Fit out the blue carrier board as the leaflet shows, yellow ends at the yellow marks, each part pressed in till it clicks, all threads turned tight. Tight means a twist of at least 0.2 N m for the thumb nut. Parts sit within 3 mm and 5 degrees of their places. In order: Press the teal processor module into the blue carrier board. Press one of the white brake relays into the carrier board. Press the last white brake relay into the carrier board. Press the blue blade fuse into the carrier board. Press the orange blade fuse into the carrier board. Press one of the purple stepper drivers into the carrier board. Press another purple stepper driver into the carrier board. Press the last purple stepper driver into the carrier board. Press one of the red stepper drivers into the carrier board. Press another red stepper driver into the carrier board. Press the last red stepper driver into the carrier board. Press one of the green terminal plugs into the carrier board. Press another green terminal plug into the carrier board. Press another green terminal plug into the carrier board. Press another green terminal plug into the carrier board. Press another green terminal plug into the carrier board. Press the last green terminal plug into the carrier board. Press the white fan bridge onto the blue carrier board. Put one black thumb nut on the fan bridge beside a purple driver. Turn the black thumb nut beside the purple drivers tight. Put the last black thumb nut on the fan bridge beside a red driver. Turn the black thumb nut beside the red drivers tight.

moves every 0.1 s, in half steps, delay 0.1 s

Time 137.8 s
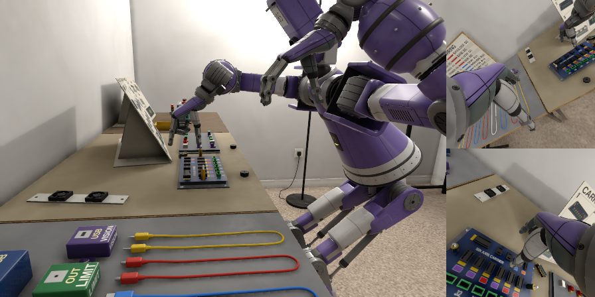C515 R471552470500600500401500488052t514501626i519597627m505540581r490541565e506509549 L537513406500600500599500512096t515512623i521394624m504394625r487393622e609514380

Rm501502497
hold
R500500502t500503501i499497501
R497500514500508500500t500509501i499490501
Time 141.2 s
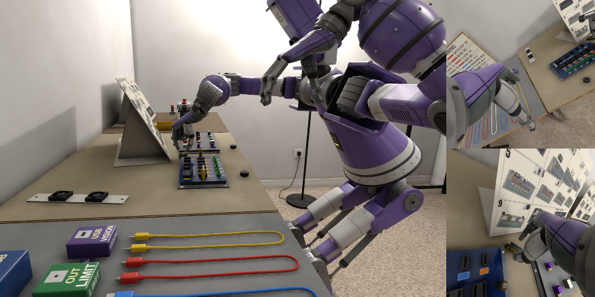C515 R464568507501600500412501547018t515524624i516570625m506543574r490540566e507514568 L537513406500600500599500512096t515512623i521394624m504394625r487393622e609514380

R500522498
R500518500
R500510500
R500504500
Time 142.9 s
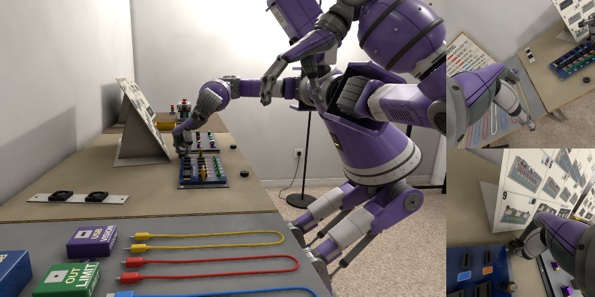C515 R464573507500600500412500547003t515533625i516559626m506543574r490540566e507517568 L537513406500600500599500512096t515512623i521394624m504394625r487393622e609514380

Rt501508497i501492497m501500497r500500497
hold
Rt501509498i501492498m500500497r500500497
Rm500500497r500500497
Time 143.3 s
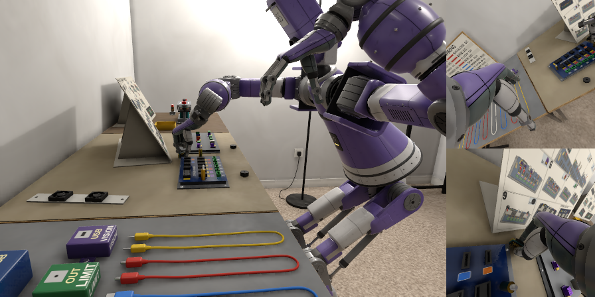C515 R464573507500600500412500547001t515534624i516558625m507543571r490540563e507517568 L537513406500600500599500512096t515512623i521394624m504394625r487393622e609514380

Rm500500497
Ri501492497m500500497r500500497
hold
Rm500500497r500501497
hold
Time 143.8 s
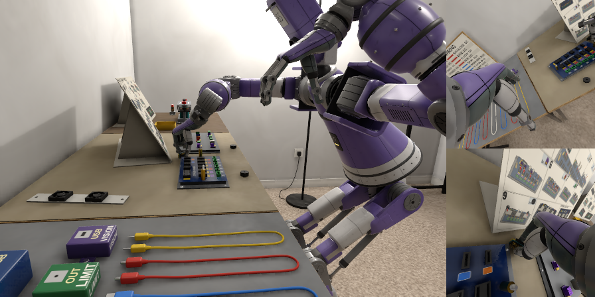C515 R464573507500600500412500547001t515534624i516557625m506544567r490540559e507517568 L537513406500600500599500512096t515512623i521394624m504394625r487393622e609514380

Rm500500497r500501498
hold
R500494500
R500482500m500501498r500501499
R506474502500504500500
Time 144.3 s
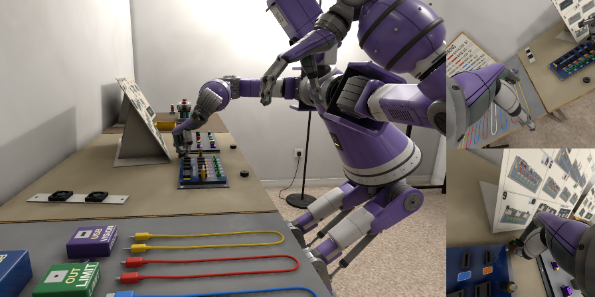C515 R464573507500600500412500547001t515534624i516557625m507544564r490542557e507517568 L537513406500600500599500512096t515512623i521394624m504394625r487393622e609514380

R514472507500514500500
R522480509500524500500e499482490
R529488512502532500500e499470486
R533494514502536500500e499464482
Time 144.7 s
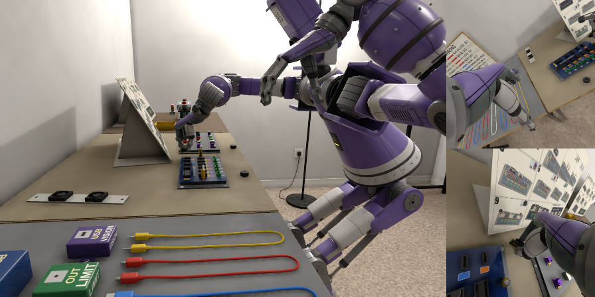C515 R467568508500600500416500555002t515534624i516557625m507545563r490543556e507514567 L537513406500600500599500512096t515512623i521394624m504394625r487393622e609514380

R535498514500538500500e501458484
R535498512500540498500e501458478
R536498510500538498500e501462476
R536498508500538500500e503462476
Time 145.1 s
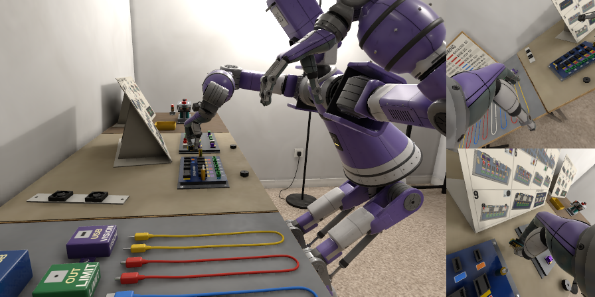C515 R474567511500600500435500576002t515534624i516557625m507545563r490543556e507505564 L537513406500600500599500512096t515512623i521394624m504394625r487393622e609514380

R538502506500538500500e505462474
R536500504500538498500e506462470
R538504504502538498500e508462470
R536502502500538498500e508466470
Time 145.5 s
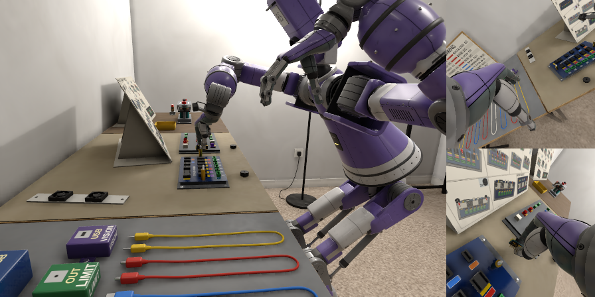C515 R483567512500600500462500592002t515534624i516557625m507545563r490543556e509495557 L537513406500600500599500512096t515512623i521394624m504394625r487393622e609514380

R536504502500538498500e505480478
R532508502500532498500
R524516501500520500500
R514520501500510500500
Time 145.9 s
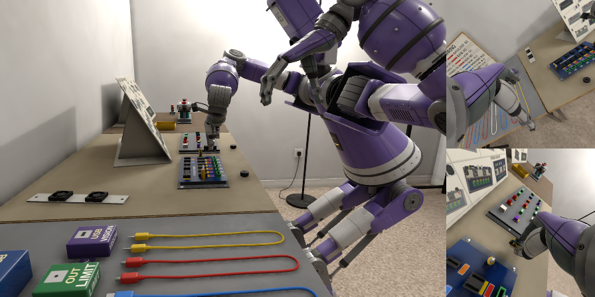C515 R490569513500600500486500599002t515534624i516557625m507545563r490543556e509493554 L537513406500600500599500512096t515512623i521394624m504394625r487393622e609514380

R506520500
R500514500
hold
R500502500
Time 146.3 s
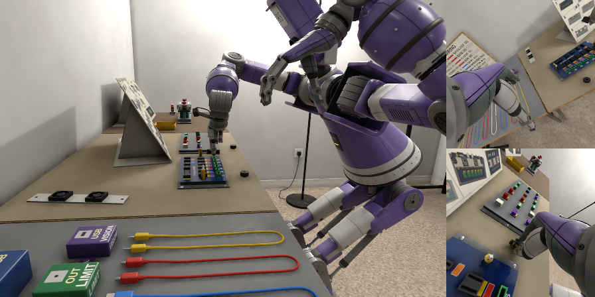C515 R492572513500600500489500599002t515534624i516557625m507545563r490543556e508495553 L537513406500600500599500512096t515512623i521394624m504394625r487393622e609514380

Rt502509497i501493498r500501500
hold
hold
hold
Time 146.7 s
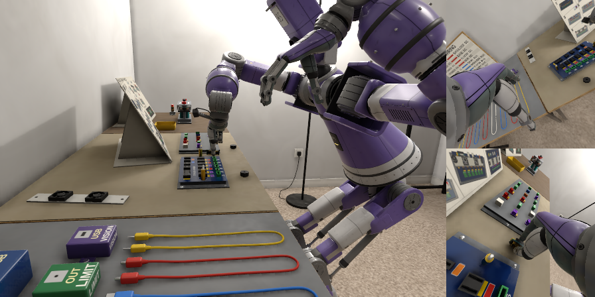C515 R492572513500600500489500599001t516535624i516558625m507545563r490543556e508495553 L537513406500600500599500512096t515512623i521394624m504394625r487393622e609514380

hold
R500502500
hold
R500504500
R500504500t501506498i501494498
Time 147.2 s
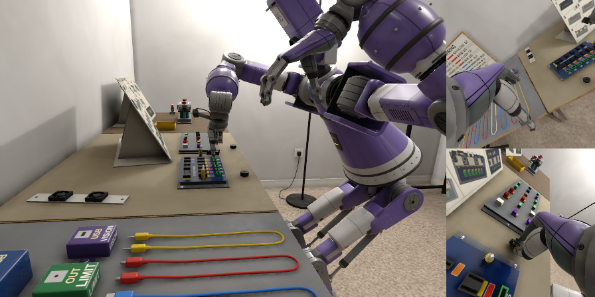C515 R492573513500600500489500599001t516535624i516558625m507545563r490543556e508496553 L537513406500600500599500512096t515512623i521394624m504394625r487393622e609514380

Rt500502499i500498499
Rt500499500i500501500
Rt500499500i500502500
Rt500498500i500502500
Rt500498500i499502500
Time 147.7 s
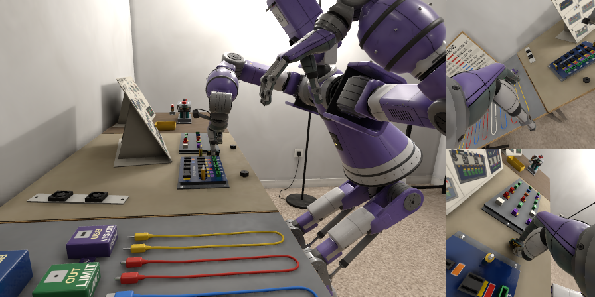C515 R492573513500600500489500599004t516533624i516560625m507545562r490543556e508496553 L537513406500600500599500512096t515512623i521394624m504394625r487393622e609514380

Rt500494500i499507500m500500502r500499501
Rt499490500i499511500r500498505
Rt500492500i500509500m500500505r500499505
Rt499495500i500505500m500497506r500499505
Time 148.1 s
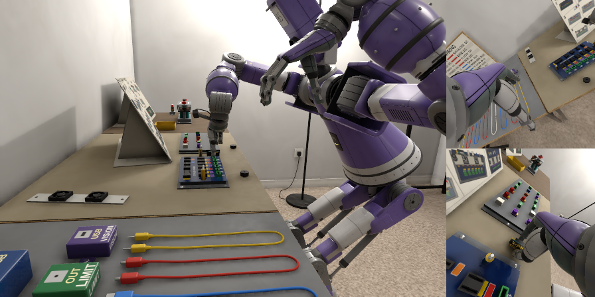C515 R492573513500600500489500599017t515524624i515569625m507545565r490542560e508496553 L537513406500600500599500512096t515512623i521394624m504394625r487393622e609514380

Rm500498508r500499505
Rm500500506r500499504
Rm500501504r500499504
hold
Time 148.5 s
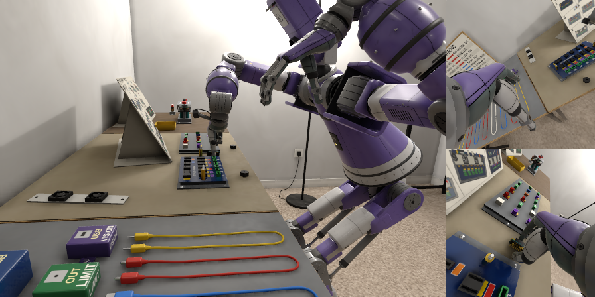C515 R492573513500600500489500599019t515523624i515571625m507543572r490541564e508496553 L537513406500600500599500512096t515512623i521394624m504394625r487393622e609514380

hold
Rm499500501
R500498500
R500488500
R500478500
R500474500
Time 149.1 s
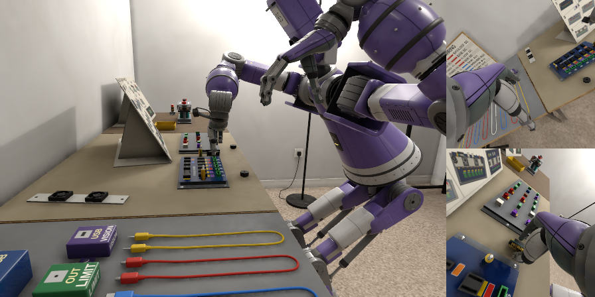C515 R492571513500600500489500599019t515523624i515571626m506543574r490540566e508495553 L537513406500600500599500512096t515512623i521394624m504394625r487393622e609514380

R500476500500498500500t500497500i500503500
R500486500496486504500t500491500i500509500
R500494502490474507500t500488500i500512500
R502498504485468511500
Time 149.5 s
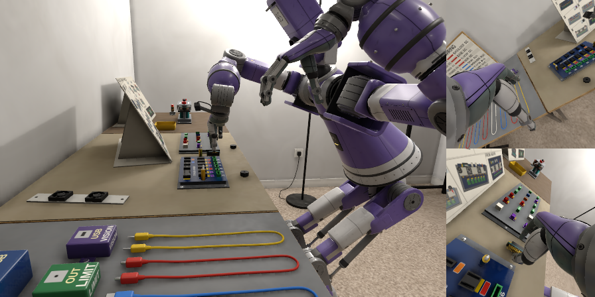C515 R492567513498600497482502598027t515518624i515576626m506543574r490540566e509492555 L537513406500600500599500512096t515512623i521394624m504394625r487393622e609514380

R502498504485468511500
R502498502485466511500
R502498502485466511500e512488541
R502500502487468511500
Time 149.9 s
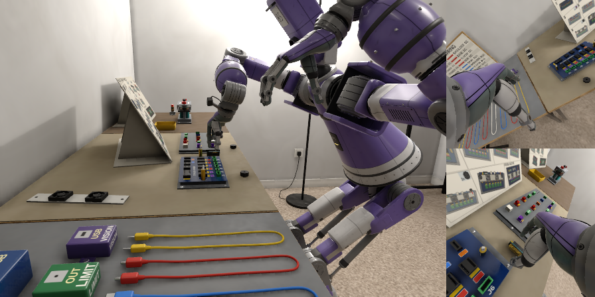C515 R492567513492599485458510590037t515511624i515583626m506543574r490540566e511490564 L537513406500600500599500512096t515512623i521394624m504394625r487393622e609514380

R500500504487468511500
R500500504485466509500
R500500504485468509500
R500498504485468511500
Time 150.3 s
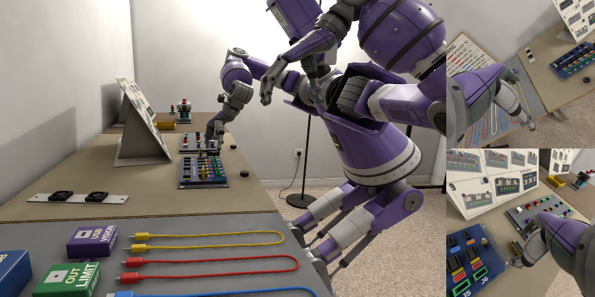C515 R492567513490596473436514576037t515511624i515583626m506543574r490540566e513489574 L537513406500600500599500512096t515512623i521394624m504394625r487393622e609514380

R500498504485468511500
R502500504485468511500
R502502504485466511500
R500502504487468511500e523538563
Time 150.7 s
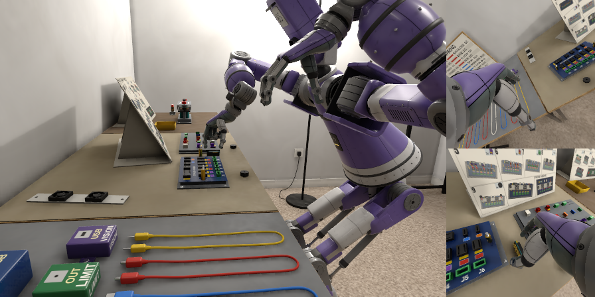C515 R492566513490591459417515554037t515511624i515583626m506543574r490540566e519493589 L537513406500600500599500512096t515512623i521394624m504394625r487393622e609514380

R500502504487470509500
R498502504485468509500
R500504504485466511500
R500504504485468511500
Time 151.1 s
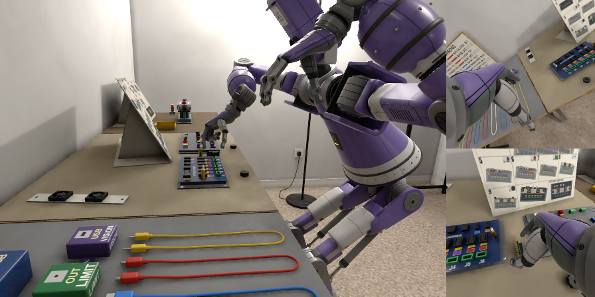C515 R492567514494587450407513534037t515511624i515583626m506543574r490540566e523499599 L537513406500600500599500512096t515512623i521394624m504394625r487393622e610514380

R500506502485468511500
R498506500485468511500
R498504502485468511500e542540544
R498504504487470509500
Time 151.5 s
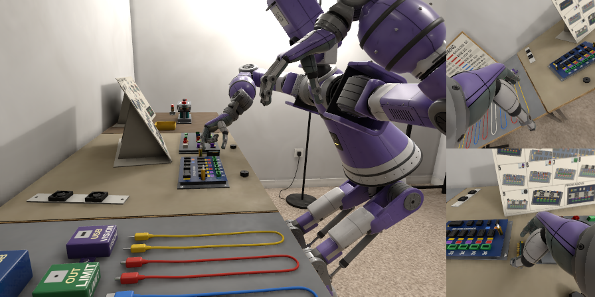C515 R492568513500581441401507510037t515511624i515583626m506543574r490540566e531505609 L537513406500600500599500512096t515512623i521394624m504394625r487393622e609514380

R498504504488474507500
R498502502490478507500e523522517
R498502502492482506500
hold
